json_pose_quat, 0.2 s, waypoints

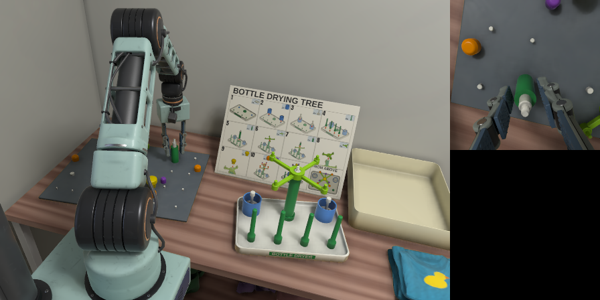R 590 134 62, 0 0 -100, -60 80 0, 37. Base. Camera -325 -262 747, 80 19 -57, 27 -96 5
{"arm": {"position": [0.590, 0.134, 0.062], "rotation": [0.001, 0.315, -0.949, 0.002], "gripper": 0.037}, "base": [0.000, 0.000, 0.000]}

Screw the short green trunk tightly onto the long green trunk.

{"arm": {"gripper": 0.000}}
